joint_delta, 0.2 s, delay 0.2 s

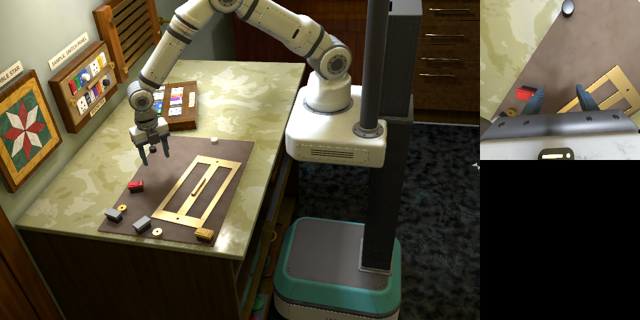R joints -32 45 93 -1 42 -102, 561 305 85, 1 -1 -100, -72 -70 0, 62. Torso joints 580. Base. Camera -88 1347 940, 27 -75 -60, -96 -26 -9

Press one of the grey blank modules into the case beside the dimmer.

R394561373504564501500 B500500500
